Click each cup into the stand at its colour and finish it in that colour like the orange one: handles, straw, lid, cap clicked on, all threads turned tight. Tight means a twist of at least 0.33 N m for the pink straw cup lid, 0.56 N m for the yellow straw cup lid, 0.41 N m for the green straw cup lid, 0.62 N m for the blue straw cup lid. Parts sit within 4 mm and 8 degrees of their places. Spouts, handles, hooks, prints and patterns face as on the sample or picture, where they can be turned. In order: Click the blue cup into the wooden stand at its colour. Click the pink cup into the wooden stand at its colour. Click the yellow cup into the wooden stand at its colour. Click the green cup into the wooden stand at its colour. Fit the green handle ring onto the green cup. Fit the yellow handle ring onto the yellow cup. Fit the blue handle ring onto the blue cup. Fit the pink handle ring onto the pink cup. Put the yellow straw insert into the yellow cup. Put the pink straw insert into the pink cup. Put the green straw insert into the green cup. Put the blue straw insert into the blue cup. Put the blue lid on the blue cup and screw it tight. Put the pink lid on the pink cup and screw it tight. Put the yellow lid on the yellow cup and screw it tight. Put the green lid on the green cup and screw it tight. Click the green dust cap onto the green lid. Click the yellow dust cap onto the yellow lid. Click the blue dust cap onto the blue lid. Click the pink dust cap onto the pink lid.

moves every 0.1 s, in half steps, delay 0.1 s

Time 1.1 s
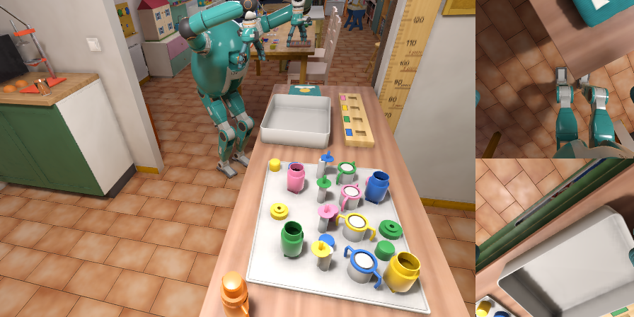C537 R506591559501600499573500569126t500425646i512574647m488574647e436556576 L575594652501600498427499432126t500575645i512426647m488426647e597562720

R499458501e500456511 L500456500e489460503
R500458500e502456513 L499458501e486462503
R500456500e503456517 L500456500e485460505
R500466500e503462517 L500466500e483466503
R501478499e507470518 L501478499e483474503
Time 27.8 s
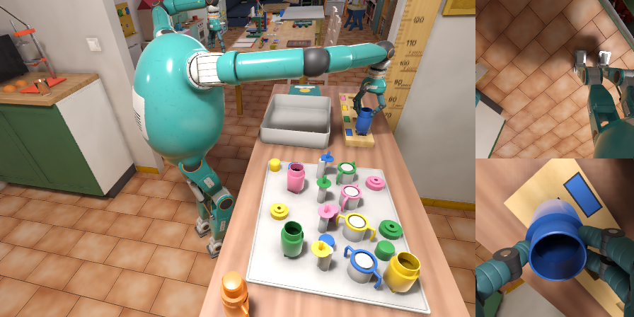C537 R619628487500600500435500576036t500474644i512526646m488528647e552564455 L462591629501600500551500414126t500575645i512426647m488426647e389545645

hold
R499502498
R500506500503500501500
R501508502
R501510502
R500510500
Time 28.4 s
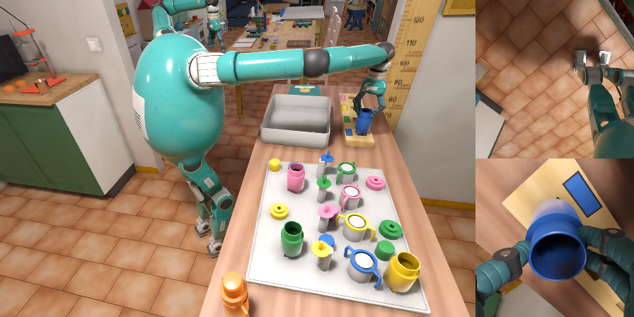C537 R619629487500600501435499576036t500474644i512526646m488528647e552565456 L462591629501600500551499414126t500575645i512426647m488426647e389545645

R500510500
R500510500
R500510500
R500514500
R500500500
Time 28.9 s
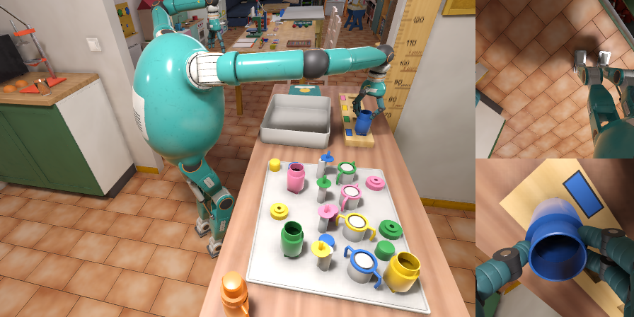C537 R619631487500600502435499576036t500474644i512526646m488528647e552566456 L462591629501600500551499414126t500575645i512426647m488426647e389544645

hold
hold
hold
hold
hold
R500500500502500499500
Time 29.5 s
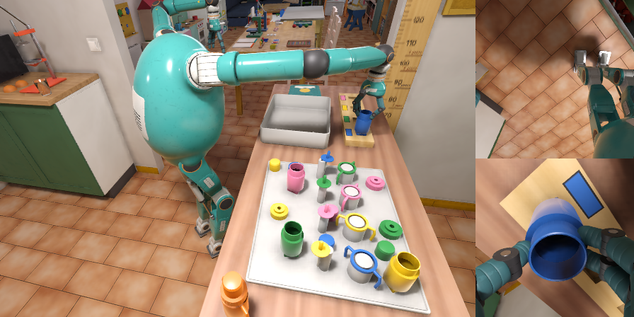C537 R619631487500600501435499576036t500474644i512526646m488528647e552566456 L462591629501600500551499414126t500575645i512426647m488426647e389545645

R499498498506498498500
R499496498506498498500
hold
R500502500t500535483m500467486
R500508500
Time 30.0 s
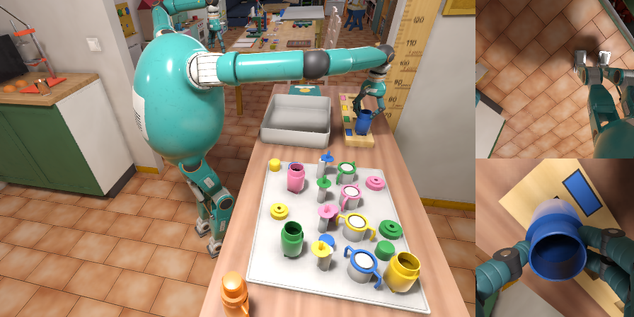C537 R619631487501600504435497576036t500474644i512526646m488528647e551565453 L462591629501600500551499414126t500575645i512426647m488426647e389545645

R500510500 L500500500
R500510500
R500510500
R500510500
R500508500
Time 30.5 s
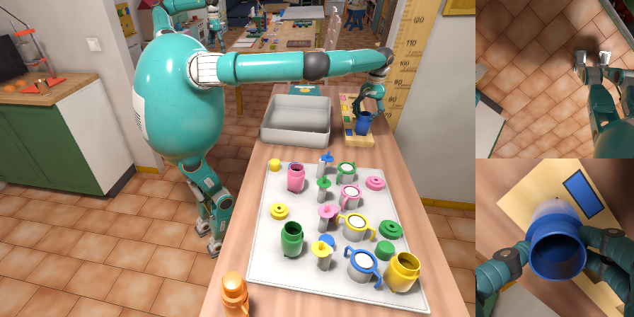C537 R619633487501600504435497576036t500474644i512526646m488528646e551567454 L462591629501600500551499414126t500575645i512426647m488426647e389544645

R500508500
R500508500
R500508500500500500500
R500500500
hold
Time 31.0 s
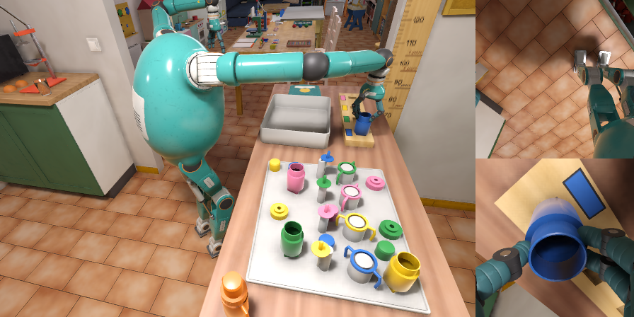C537 R619634487501600504435497576036t500474644i512526646m488528646e551567454 L462591629501600500551499414126t500575645i512426647m488426647e389544645

hold
hold
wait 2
R500510500
R500518500
R499526498
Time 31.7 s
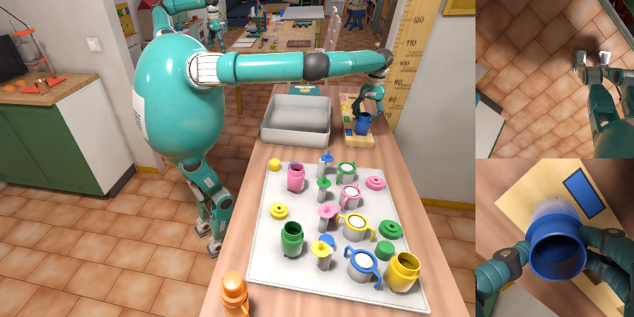C537 R619634487501600505435497576036t500474644i512526646m488528646e551567454 L462591629501600500551499414126t500575645i512426647m488426647e389544645

R499530498
R501534497t500537481i500471489m500469488
R502536499
hold
R500532500
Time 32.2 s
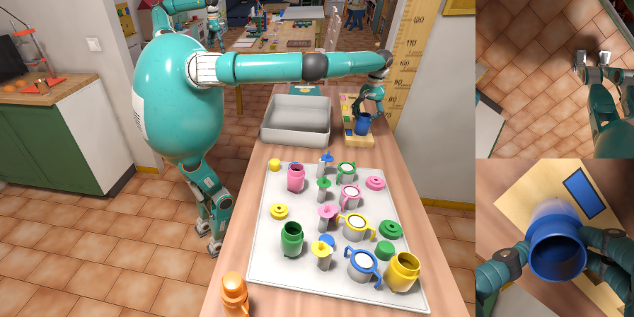C537 R619635487501600505435497576036t500474644i512526645m488528646e551568454 L461592629501600500551499414126t500575645i512426647m488426647e390544645

R500522500
R500512500
R500504500
R500498500
hold
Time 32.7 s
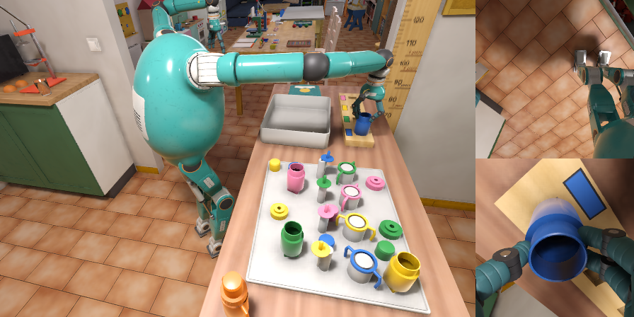C537 R620634487501600504435497576036t500475644i512526645m488528646e552567454 L462592629501600500551499414126t500575645i512426647m488426647e390545645

R498498501
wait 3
R500500500t500528488i500477493m500476492
Rt500510497i500492498m500491498
Rt500499500i500501500m500501500
Rt500498500i500502500m500502500
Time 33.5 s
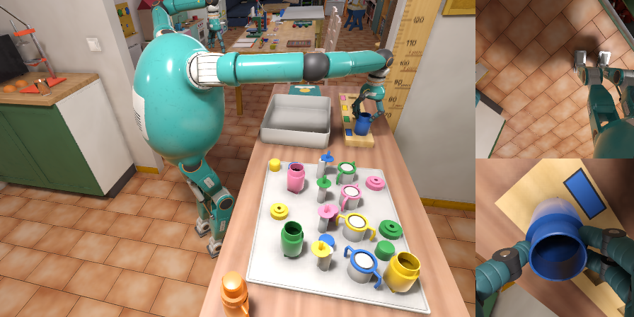C537 R620634487501600504435497576038t500473644i512528646m488529647e551567454 L462591629501600500551499414126t500575645i512426647m488426647e389544645

Rt500497500i500503500m500503500
Rt500497500i500504500m500504500
Rt500492500i500507500m500506500
Rt500493501
Rm500503500
Rt500495501i500504501m500503500
R498494501i500504501m500503500
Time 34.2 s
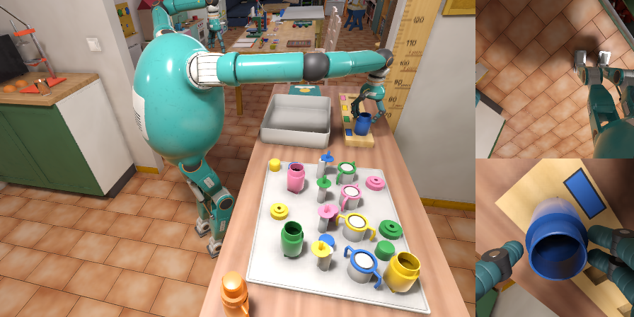C537 R620634487501600504435497576055t500464645i512536646m488536647e551567454 L462591629501600500551499414126t500575645i512426647m488426647e389544645

R498482501t500496500
R500464500t500498500
R500454500
R500460500
R500472500
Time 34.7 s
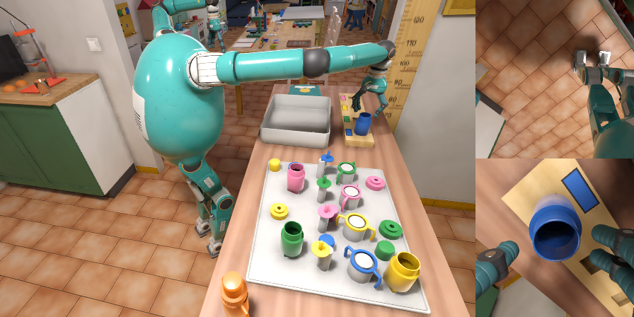C537 R619626487501600504435497576061t500460645i512539647m488538647e551564453 L462591629501600500551499414126t500575645i512426647m488426647e389544645

R499486498
hold
hold
hold
B499498496
B496494485
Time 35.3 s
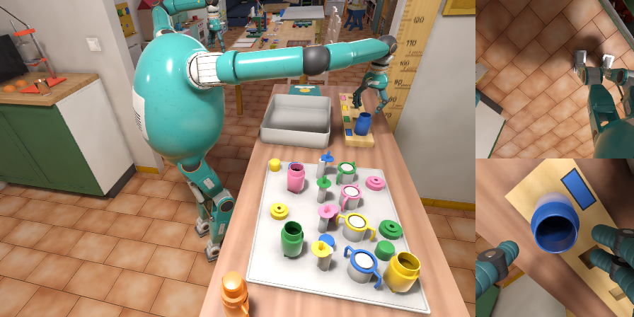C537 R619623487501600504435497576062t500460645i512539647m488538647e551562453 L462591629501600500551499414126t500575645i512426647m488426647e389545645

B491487470
B487480454
B483475442
B480473434
B479472431
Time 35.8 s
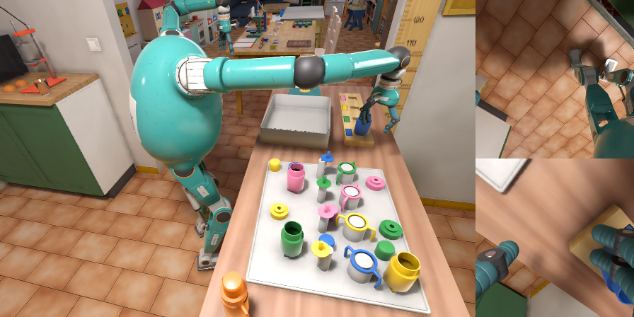C537 R612623447501600504447497585062t500460645i512539647m488538647e541562429 L479591611501600500537499407126t500575645i512426647m488426647e406544640

B479471432
B481473436
B484477444
B487482456
B491488471
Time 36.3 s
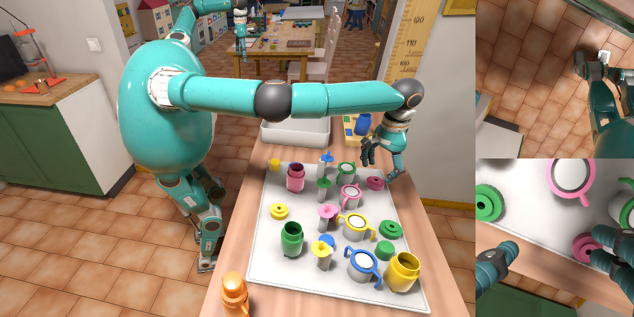C537 R588623389503600504469497595062t500460645i512539647m488538647e514562387 L497591580501600500514500401126t500575645i512426647m488426647e435545625

B496495486
hold
hold
hold
hold
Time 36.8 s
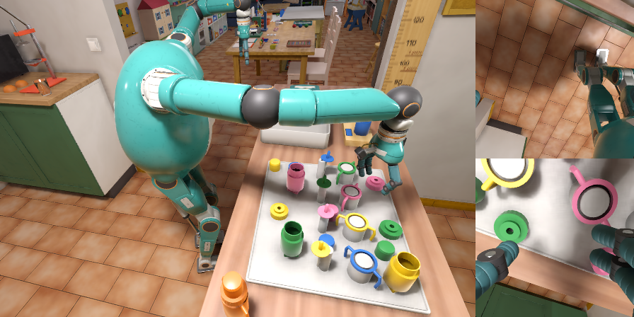C537 R583623382503600503473497596062t500460645i512539647m488538647e506562379 L500592576501600500511499401126t500575645i512426647m488426647e441545621

hold
hold
hold
R487500507500492500500
R470498515500480500500
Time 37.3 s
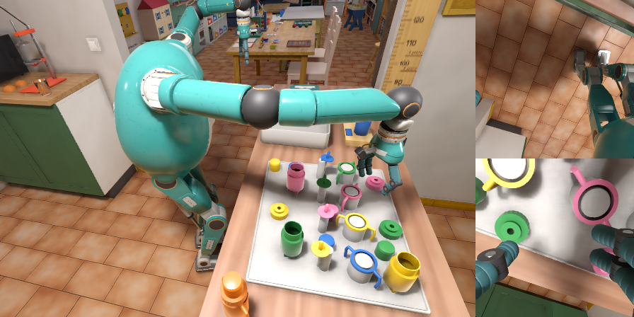C537 R582623382502600503470497595062t500460645i512539647m488538647e505562378 L500591576501600500511499401126t500575645i512426647m488426647e441545621

R444496526499460501500
R427498537499442501500
R419500539497428500500
R419500539497422500500
R421498539499420501500
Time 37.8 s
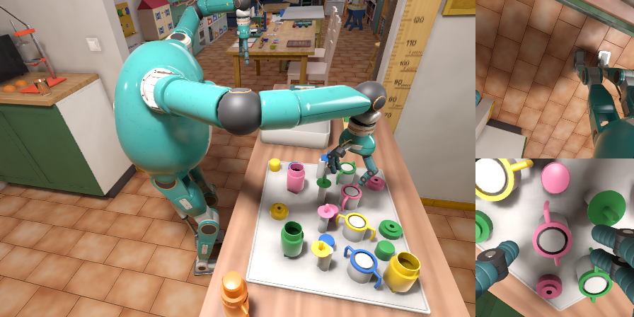C537 R565623390501600502430499571062t500460645i512539647m488538647e495558367 L500591576501600500510499401126t500575645i512426647m488426647e440544621

R423500541497420503500
R421502539499424501500
R423500538499428501500
R433500534497442500500
R446500527500458500500
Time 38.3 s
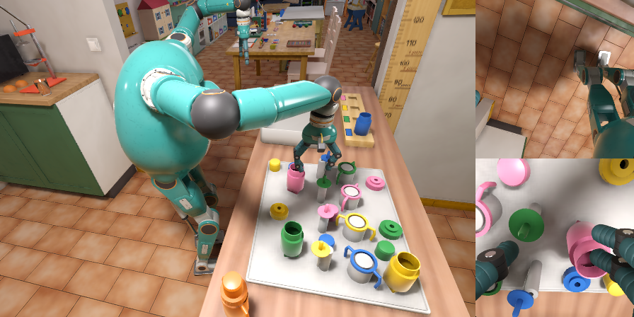C537 R544623400500600500400500508062t500460645i512539647m488538647e483555359 L500591576501600500510499401126t500575645i512426647m488426647e441545621

R463500519500474500500
R477500511500486500500
R489500505
hold
hold
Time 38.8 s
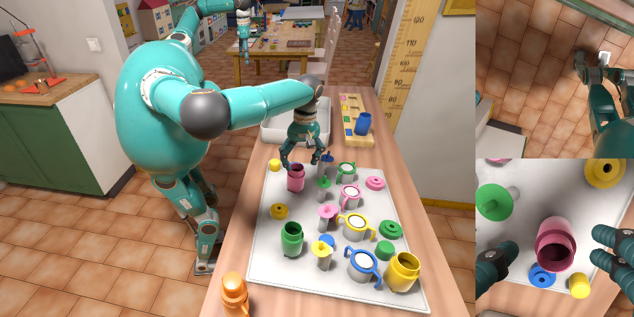C537 R536623404501600500401501490062t500460645i512539647m488538647e478553357 L500591576501600500510499401126t500575645i512426647m488426647e441545621

hold
R501510513
R501520524
R499526534500500503500e527506513
R501528538
R501522533
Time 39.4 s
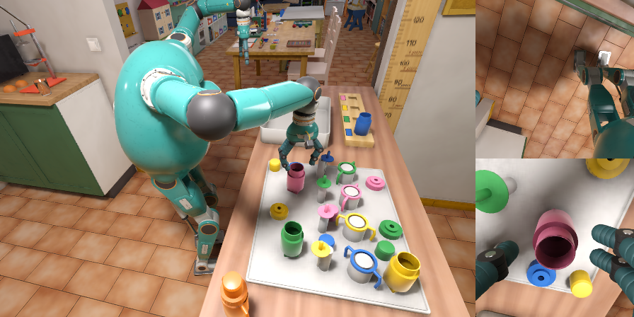C537 R536626408499600500400499490062t500460645i512539647m488538647e482554358 L500591576501600500510500401126t500575645i512426647m488426647e441545621

R500514520
R498508507
hold
R500500500
hold
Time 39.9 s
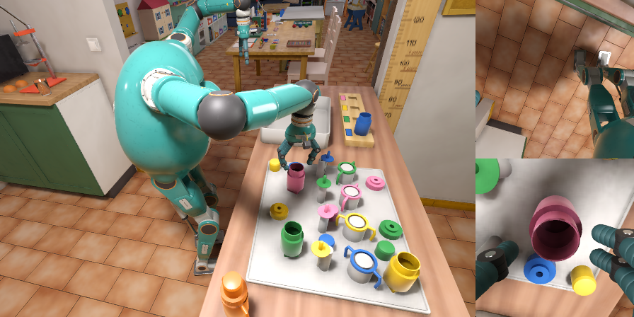C537 R536630413499600500400499490062t500460645i512539647m488538647e486556360 L500591576501600500510499401126t500575645i512426647m488426647e441545621

R500502500
R501510501
R501520501
R501524499
R501524499501500499500
R500518500
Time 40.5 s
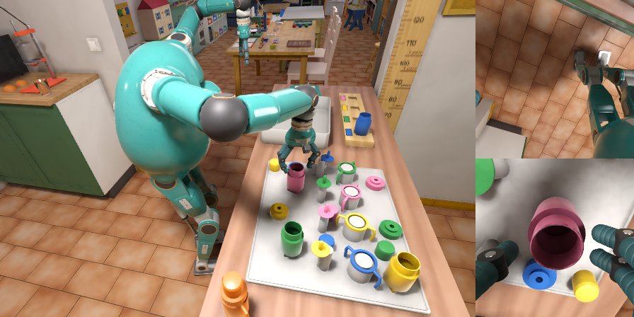C537 R536635413500600500400500490062t500460645i512539647m488538647e486558360 L500591576501600500510499401126t500575645i512426647m488426647e441545621

R499512501
R500506500
hold
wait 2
Rt500508500i500492500m500492500
R499500499t500512500i500488500m500488500
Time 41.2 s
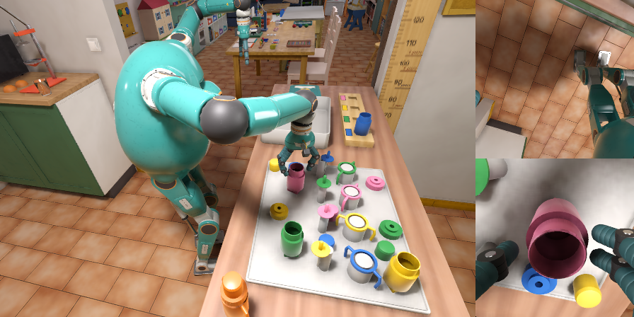C537 R536636413500600501400500490062t500460645i512539647m488538647e486559360 L500591576501600500510499401126t500575645i512426647m488426647e441545621

Rt500512500i500488500m500488500
Rt500508500i500492500
Rt500510497i500492498m500492498
Rt500524491i500482494m500482494
Rt500536483i500472489m500472489
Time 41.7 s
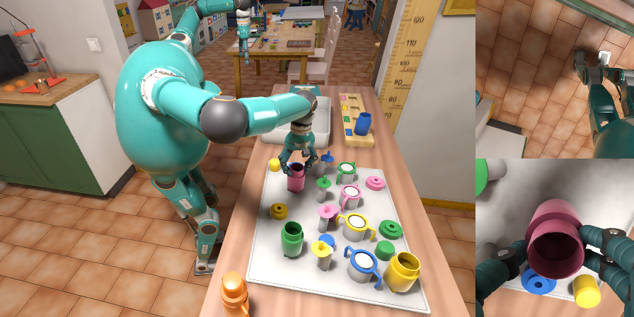C537 R536636413500600501400500490039t500472646i512528647m488528647e486559360 L500591576501600500510499401126t500575645i512426647m488426647e441545621

R500488500t500536482i500471489m500470489
R500472500t500537482i500470489m500470489
R500446500t500536482i500470488m500469488
R499426501
R499416501
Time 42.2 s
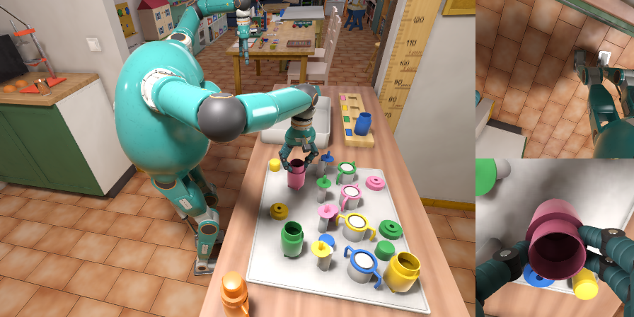C537 R536628413500600501400500490035t500474644i512526646m488527646e484555360 L500591576501600500510499401126t500575645i512426647m488426647e441545621

R500416500
R500434500
R500458500
R500480500
hold
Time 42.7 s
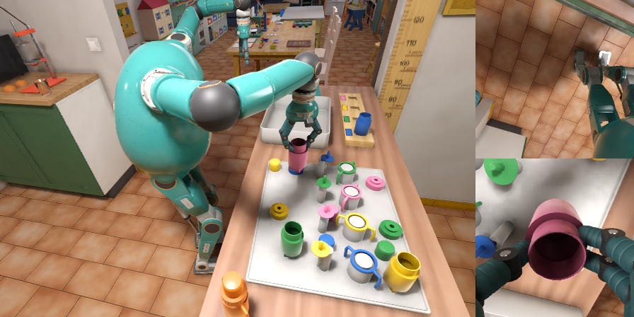C537 R536611413500600501400500490035t500474644i512526646m488527646e483551360 L500591576501600500510499401126t500575645i512426647m488426647e441545621

hold
B500501501
B502504507
B506510519
B511517533
B514524545
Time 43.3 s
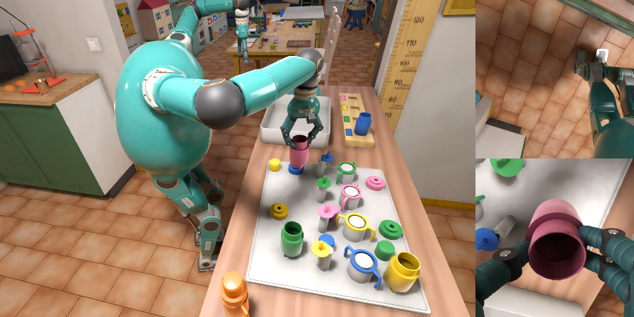C537 R538611417500600501401500488035t500474644i512526646m488527646e487551363 L498591579501600500513500401126t500575645i512426647m488426647e438545623

B517529554
B518532560
B519534563
B519534563
B518533561
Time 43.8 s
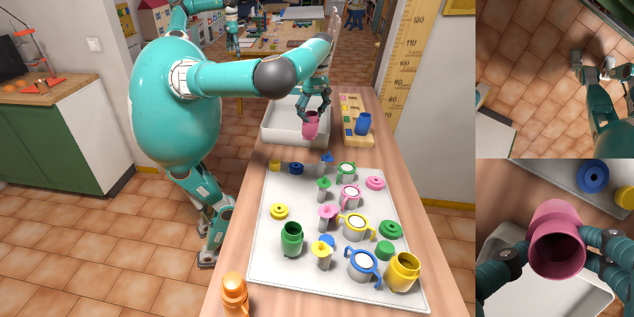C537 R556611459500600501405500468035t500474644i512526646m488527646e517551395 L484591609501600500533500406126t500575645i512426647m488426647e416545639

B516530555
B514524546
B511518535
B507511522
B503505510
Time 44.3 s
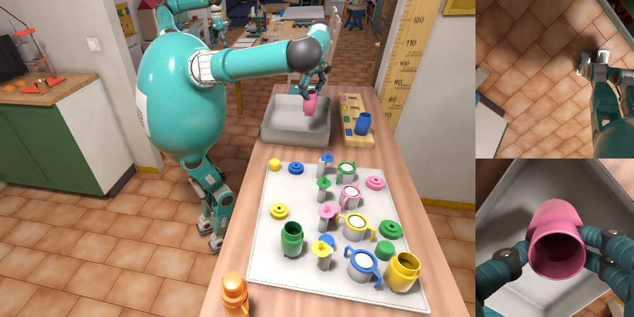C537 R565611501500600500413500450035t500474644i512526646m488527646e539551431 L465592634501600500551499414126t500575645i512426647m488426647e392545651

B504503510
B511507521
B519513538
B526519552
B531523562
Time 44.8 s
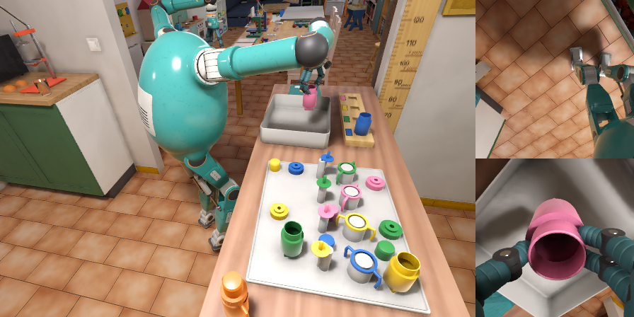C537 R568611516500600501418500443035t500474644i512526646m488527646e547551445 L458591641501600501557500418126t500575645i512426647m488426647e384545653

B534525568
B535525570
B533524567
B530523562
B526519553
